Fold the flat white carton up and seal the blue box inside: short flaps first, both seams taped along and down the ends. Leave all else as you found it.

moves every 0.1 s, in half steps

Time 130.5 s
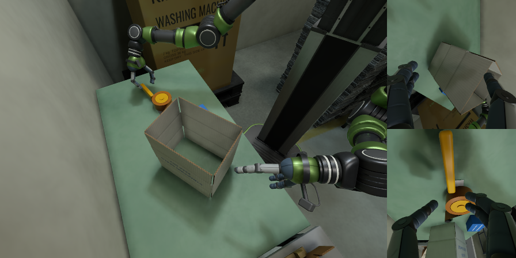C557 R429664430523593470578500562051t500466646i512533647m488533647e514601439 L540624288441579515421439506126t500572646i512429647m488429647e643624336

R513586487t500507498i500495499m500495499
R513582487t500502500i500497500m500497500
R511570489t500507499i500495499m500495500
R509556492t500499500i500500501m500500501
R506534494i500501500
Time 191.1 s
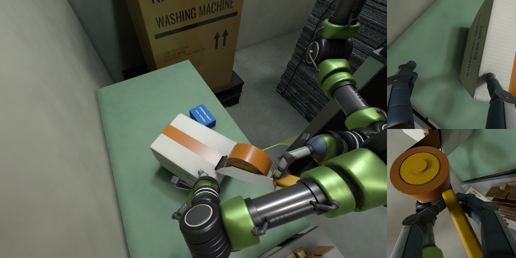C557 R550610283422548461561570464018t500483645i512515646m488520647e609595384 L492638280468592521546496589126t500575645i512426647m488427647e582564276

R508500495515498534500
R508498497516498536500
R508496495516498536500t500524490i500485494m500471484 Lt500490504
R515490493514498535500
R523486485514498531500t500527488i500487495m500474486
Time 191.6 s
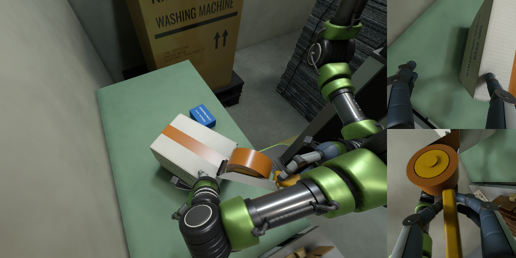C557 R552609282412531465542587474016t500481646i512514645m488515644e610594382 L492638280468592521546496589126t500575645i512426647m488427647e582564276

R531494480510498525500 L504514501
R535510477508498518500t500528487i500486495m500478489
R531528482
R522540487t500529486m500480490
R510546495
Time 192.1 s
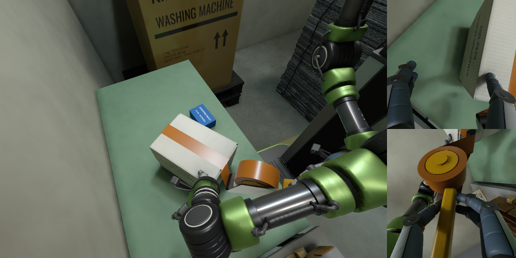C557 R558613277409523465531593479016t500481647i512515645m488512642e611593376 L492638280468592521546496589126t500575646i512426647m488427647e582564276

R503544499
R501532503
Ri500485495m500481492
R501504503
hold
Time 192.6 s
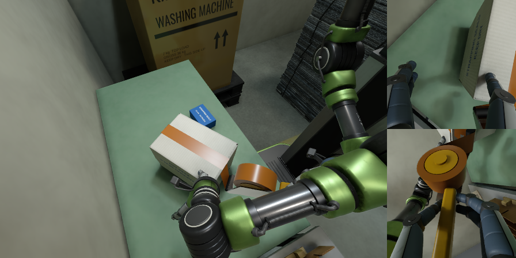C557 R558619277409523465531592479016t500481647i512515645m488513642e611592374 L492638280468592521546496589126t500575646i512426647m488427647e582564276

R499498502501500503500
hold
hold
R502496501 L504512501
Re499510502 Le510522508
Rt500530485m500482492e500522506 Le514536509
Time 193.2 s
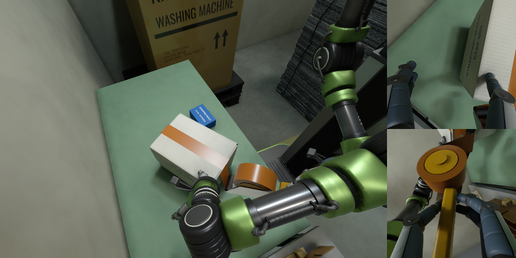C557 R558618277409523465531593479016t500481647i512515645m488513642e611593374 L492638280468592521546496589126t500574646i512426647m488427647e582565276

R501496503e498536510 Le515550510
Re499544513 Le515560510
Re499548513 Le515562510
R499498502e498548510 Le514562509
R500498500500500504500i500484494m500482493e499542508 L504514501e512556509
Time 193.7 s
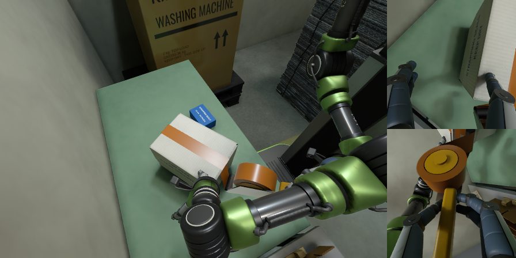C557 R558618277409523465531593479016t500481647i512515645m488513642e611601377 L492638280468592521546496589126t500574646i512426647m488427647e584575277

Re500534504 Le510546508
hold
hold
Lt500491503
hold
hold
